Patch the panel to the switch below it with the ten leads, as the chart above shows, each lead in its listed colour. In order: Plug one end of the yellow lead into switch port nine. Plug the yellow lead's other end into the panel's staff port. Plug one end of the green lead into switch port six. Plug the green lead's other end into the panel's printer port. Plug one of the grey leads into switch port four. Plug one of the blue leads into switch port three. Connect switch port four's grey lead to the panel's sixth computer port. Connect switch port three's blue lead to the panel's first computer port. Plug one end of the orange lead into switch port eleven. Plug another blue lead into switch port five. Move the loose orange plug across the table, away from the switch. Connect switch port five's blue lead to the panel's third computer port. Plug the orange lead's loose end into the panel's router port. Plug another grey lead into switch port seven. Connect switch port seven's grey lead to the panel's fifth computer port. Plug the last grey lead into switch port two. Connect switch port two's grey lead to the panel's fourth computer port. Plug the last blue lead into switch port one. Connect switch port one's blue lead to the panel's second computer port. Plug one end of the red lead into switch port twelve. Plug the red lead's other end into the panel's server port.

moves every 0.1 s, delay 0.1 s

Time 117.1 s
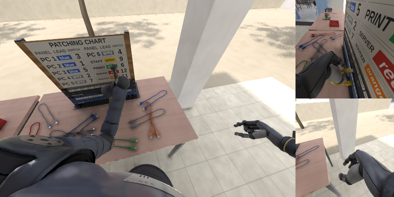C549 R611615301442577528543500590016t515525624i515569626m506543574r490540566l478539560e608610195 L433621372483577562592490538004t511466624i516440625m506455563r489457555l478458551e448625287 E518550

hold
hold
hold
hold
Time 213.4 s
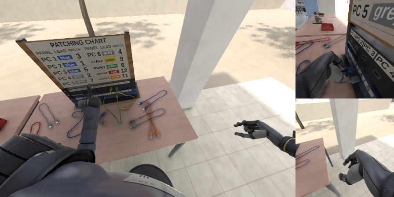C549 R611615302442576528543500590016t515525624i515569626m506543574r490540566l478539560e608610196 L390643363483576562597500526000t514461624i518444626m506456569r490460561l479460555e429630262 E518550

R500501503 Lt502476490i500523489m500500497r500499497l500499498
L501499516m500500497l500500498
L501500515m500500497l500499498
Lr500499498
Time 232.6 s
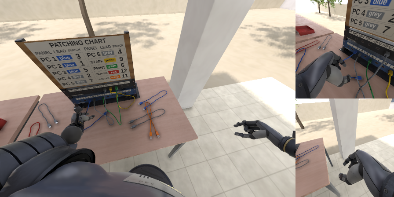C549 R611615301442577528543500590016t515525624i515569626m506543574r490540566l478539560e608610195 L408634327524572565594500465018t515476624i515430625m506457574r490459567l479461560e413608207 E518550

L499517500
hold
hold
L500500499
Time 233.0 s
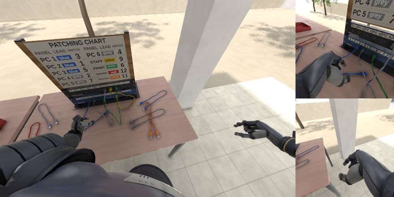C549 R611615301442577528543500590016t515525624i515569626m506543574r490540566l478539560e607610195 L407642325527572564592500462018t515476624i515430625m506457574r490459567l479461560e414606204 E518550

L500502500
L502511504500502500500
L505520508500504500500e498505507
L507523512500505500500e497508512
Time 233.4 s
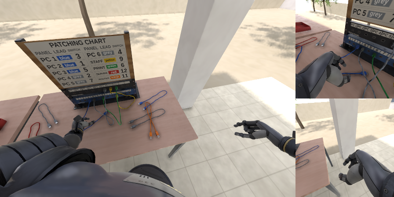C549 R611615301442577528543500590016t515525624i515569626m506543574r490540566l478539560e608610195 L407644326527572564592500461018t515476624i515430625m506457574r490459567l479461560e414607205 E518550

L509521516500505500500e497511516
L511516520500504500500e497513520
L513511524500504500500e498514523
L513507525e501515524
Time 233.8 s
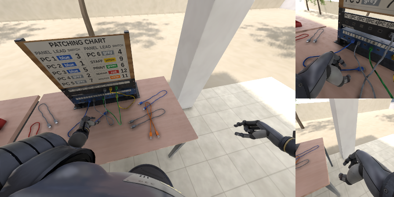C549 R611615301442577528543500590016t515525624i515569626m506543574r490540566l478539560e608610195 L411653332532572562589500454018t515476624i515430625m506457574r490459567l479461560e413611211 E518550

L513503524e504515524
L512500520e505512520
L508499514e504509515
L504500507e502505508
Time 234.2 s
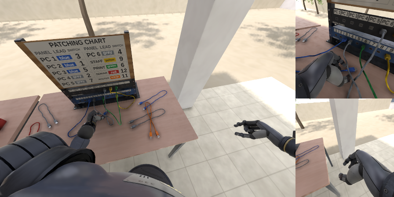C549 R611615301442577528543500590016t515525624i515569626m506543574r490540566l478539560e608610195 L417655343533572561588500452018t515476624i515430625m506457574r490459567l479461560e414617221 E518550

L501500502e500501502
hold
hold
L498503508500502500500
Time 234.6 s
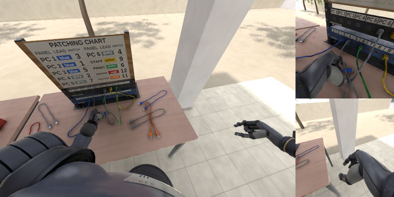C549 R611615301442577528543500590016t515525624i515569626m506543574r490540566l478539560e608610195 L418655345533572561588500452018t515476624i515430625m506457574r490459567l479461560e415619223 E518550

L496507515500505500500
L497512512500506500500t500499500i500501500
L499514505500506500500t500493499i500507499m500500499r500500498l500500499
L501509501t501487497i502514496m500500497r500500497l500500497
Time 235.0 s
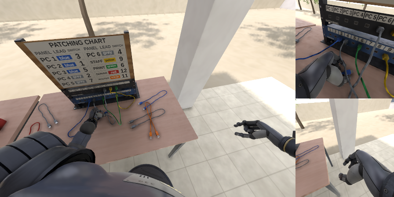C549 R611615301442577528543500590016t515525624i515569626m506543574r490540566l478539560e608610195 L417658349536572559585500447018t515476624i515431625m506457574r490459567l479461560e410618227 E518550

Lt500501500i500498500m500500501r500501500l500501500
Lt499506501r500500501l500500501
Lt499508502i498491502
Li499497501
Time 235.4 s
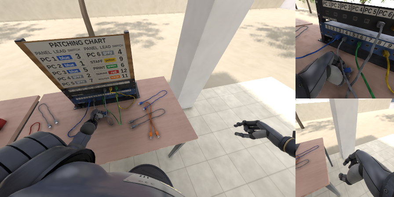C549 R611615301442577528543500590016t515525624i515569626m506543574r490540566l478539560e607610195 L417660349538572558583500445013t515473623i516433625m507457574r490460566l479461559e409618228 E518550

hold
hold
hold
hold
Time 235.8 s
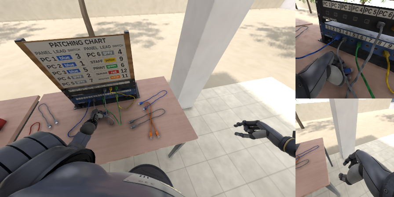C549 R611615301442577528543500590016t515525624i515569626m506543574r490540566l478539560e608610195 L417660349538572558583500445018t516476624i515430626m507457574r490460566l478461560e409618228 E518550

Lt499495500i500506500
hold
Lt499494500i500507500
Lt499495500i500507500
Lt500495500i501507500
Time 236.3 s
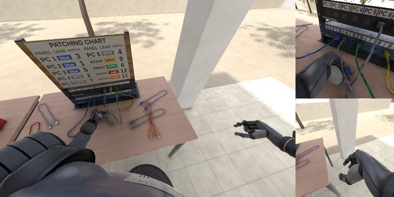C549 R611615301442577528543500590016t515525624i515569626m506543574r490540566l478539560e608610195 L417660349538572558583500445011t516472625i515436626m507457574r490460566l478461560e409618228 E518550

Lt499495500i501507500
Lt499497500i501506500
Lt499492498i501509497m500500499
Lt501483495i503518494m500500497r500500497l501500497
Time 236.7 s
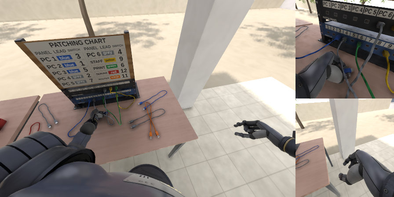C549 R611615301442577528543500590016t515525624i515569626m506543574r490540566l478539560e608610195 L417660349538572558583500445005t516469625i516441627m507457574r490460566l478461560e409618228 E518550

Lt501476492i504524490
Li504523491m500500497r500500497
Lm500500497r500500497l501500498
Lm500500497r500500497l501500498
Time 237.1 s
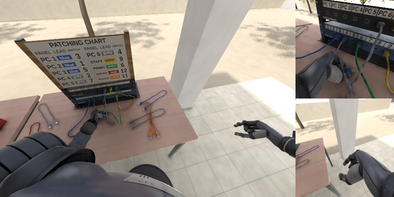C549 R611615301442577528543500590016t515525624i515569626m506543574r490540566l478539560e607610195 L417660349538572558583500445004t516468625i518443626m507457571r490460563l479461557e409618228 E518550

Lm500500497r500500497l500500498
Lm500500497r500500497l500500498
hold
Lm500500497r500499497l500499498
L498499498
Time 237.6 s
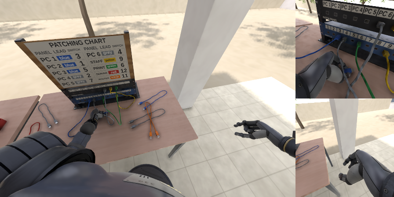C549 R611615301442577528543500590016t515525624i515569626m506543574r490540566l478539560e607610195 L417660349538572558583500445004t516468625i517443626m507457566r491460559l479461554e409618228 E518550

L494492491
L490485481t501480493i502519492m500499498r499499499l500499499
L484483469t501486496i501514495r499499499l500499499e483475471
L479481462t501487497i501512496l500499499e482467464
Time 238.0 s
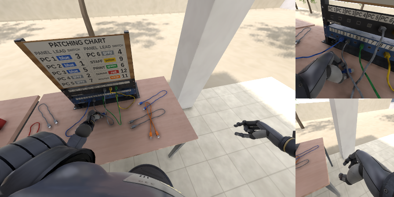C549 R611615301442577528543500590016t515525624i515569626m506543574r490540566l478539560e608610195 L414656343538572558584500445004t515468625i516443626m507456564r490458557l479459552e407614223 E518550

L478476463500499500500m500499499r500499499l500499499
L479471468500496500500t501485496i502514495
L482469477499490500500t502483495i503516494
L483468486499484501500t502482494i503518493r500499500
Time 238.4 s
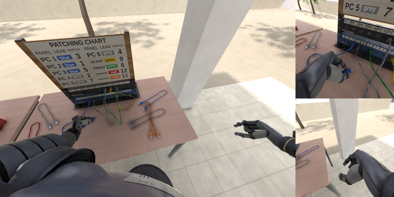C549 R611615301442577528543500590016t515525624i515569626m506543574r490540566l478539560e608610195 L405644328535572559586500449005t514468625i516443626m507455563r490458556l478458551e402601208 E518550

L483467494499482501500t502479493i503520492e512509498
L481467501499482500500t503478492i504522491e504512510
L479469506498482500500t502477492i504523491e499516521
L478472511498482501500e495520532
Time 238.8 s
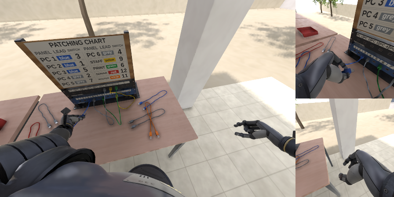C549 R611615301442577528543500590016t515525624i515569626m506543574r490540566l478539560e607610195 L396630326518574565596500473004t515468625i516443626m507455563r490457556l478458551e406603206 E518550

L478475517499482501500e491521542
L477479522499482500500t504478492e489520550
L477484526498482500500t505480493i501521491e489517557
L478490530498482500500t505486496i499515494e490513560
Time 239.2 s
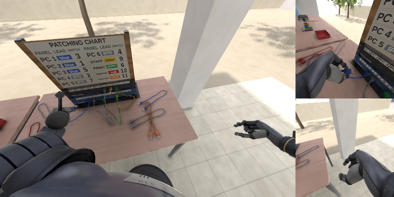C549 R611615301442577528543500590016t515525624i515569626m506543574r490540566l478539560e608610195 L385620333500575566600500500004t513467625i519443627m507455562r490457556l478458551e403611223 E518550

L480496534498482500500t505488496i500513495e493509560
L483502535499485500500t504487497i502512496e496505554
L487508533499492500500t501487496e498502540
L490510529e498500527
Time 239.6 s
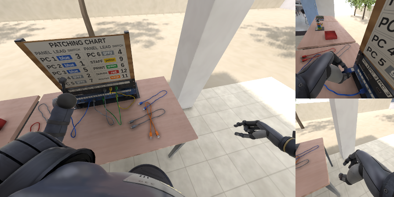C549 R611615301442577528543500590016t515525624i515569626m506543574r490540566l478539560e608610195 L376619348485577563597500524005t517469625i516443626m507455562r490457556l478458551e399615248 E518550

L493506520t500485496i502514495e499498517
L496501512t501484495i503516494e499498510
L499500506t500487497i502513496
L500500503
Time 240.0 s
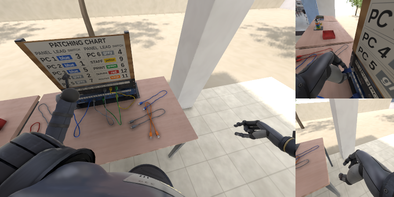C549 R611615301442577528543500590016t515525624i515569626m506543574r490540566l478539560e608610195 L373622356485577562597500524005t516468625i516443626m507455562r490457556l478458551e399615257 E518550

hold
hold
hold
hold
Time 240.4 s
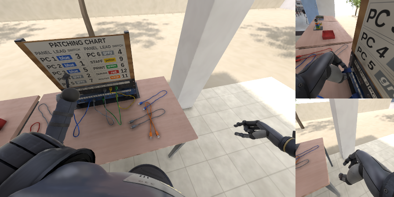C549 R611615301442577528543500590016t515525624i515569626m506543574r490540566l478539560e608610195 L373622356485577562597500524005t515468625i516442627m507455562r490457556l478458551e399615258 E518550

hold
hold
hold
hold
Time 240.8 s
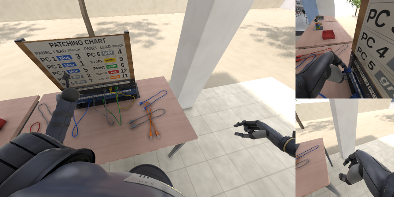C549 R611615301442577528543500590016t515525624i515569626m506543574r490540566l478539560e608610195 L373622356485577562597500524005t515468625i516442627m507455562r490457556l478458551e399615258 E518550

hold
hold
hold
hold
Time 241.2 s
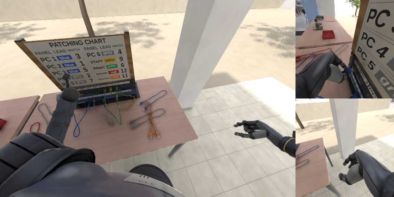C549 R611615301442577528543500590016t515525624i515569626m506543574r490540566l478539560e608610195 L373622356485577562597500524005t515468625i516442627m507455562r490457556l478458551e399615258 E518550

hold
hold
hold
Lt499487496
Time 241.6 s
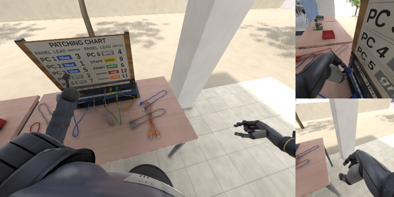C549 R611615301442577528543500590016t515525624i515569626m506543574r490540566l478539560e608610195 L373622356485577562597500524005t515468625i516442627m507455562r490457556l478458551e399615258 E518550

hold
hold
hold
hold
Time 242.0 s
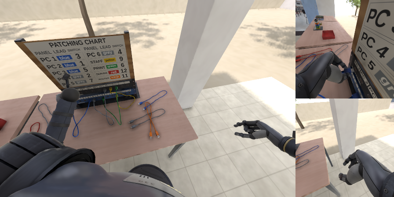C549 R611615301442577528543500590016t515525624i515569626m506543574r490540566l478539560e608610195 L373622356485577562597500524005t514468625i516442627m507455562r490457556l478458551e399615258 E518550

hold
hold
L500499500
L500498501
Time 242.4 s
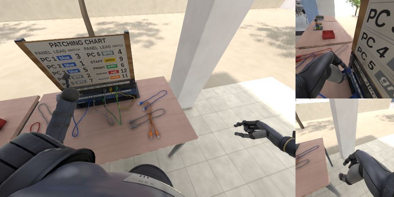C549 R611615301442577528543500590016t515525624i515569626m506543574r490540566l478539560e608610195 L373622356485577562597500524005t514468625i516442627m507455562r490457556l478458551e399615258 E518550

L499498503t502488496
L499500506
L499500507
L499500506
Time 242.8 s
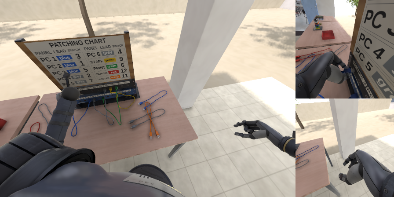C549 R611615301442577528543500590016t515525624i515569626m506543574r490540566l478539560e608610195 L373621358485577562597500524005t514468625i516442627m507455562r490457556l478458551e398615259 E518550

L500500506t502487497i502515495
L500500508t504486497i503517494
Lt505484496i504520493
L501501506t507483495i504522492
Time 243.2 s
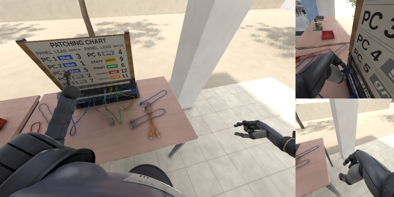C549 R611615302442577528543500590016t515525624i515569626m506543574r490540566l478539560e608610196 L373621360484577562597500525004t511466624i516442627m507455562r490457556l478458551e398615262 E518550

Lt508482494i504524490
Lt509481493i501526488
Lt510481493i502525489
Lt512479493i504523490
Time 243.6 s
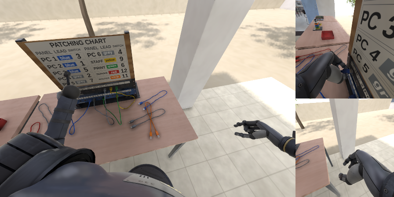C549 R611615301442577528543500590016t515525624i515569626m506543574r490540566l478539560e608610196 L373621360484577562597500524003t509466624i516443627m507455562r490457556l478458551e398614262 E518550

Li503524490
hold
Lt512481494
hold
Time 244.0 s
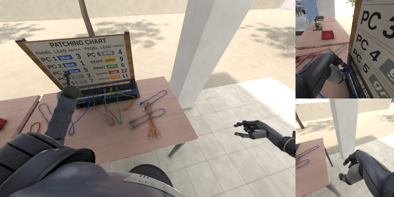C549 R611615301442577528543500590016t515525624i515569626m506543574r490540566l478539560e608610196 L373621360484577562597500525002t510465624i517442627m507455562r490457556l478458551e399614262 E518550

Lt513481494
hold
Lt514480494
hold
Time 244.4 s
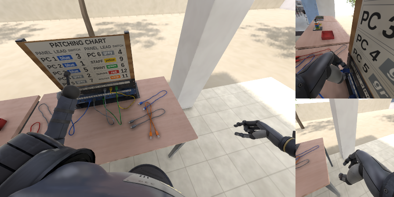C549 R611615301442577528543500590016t515525624i515569626m506543574r490540566l478539560e608610196 L373621360484577562597500524002t510465624i517442627m507455562r490457556l478458551e398614262 E518550

hold
hold
hold
hold
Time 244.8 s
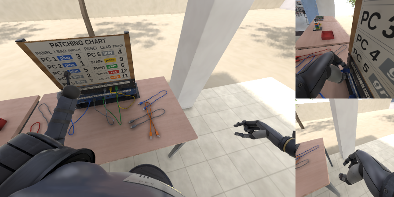C549 R611615302442577528543500590016t515525624i515569626m506543574r490540566l478539560e608610196 L373621360484577562597500524002t511465624i517442627m507455562r490457556l478458551e398614262 E518550

hold
hold
L502502500
L503502496
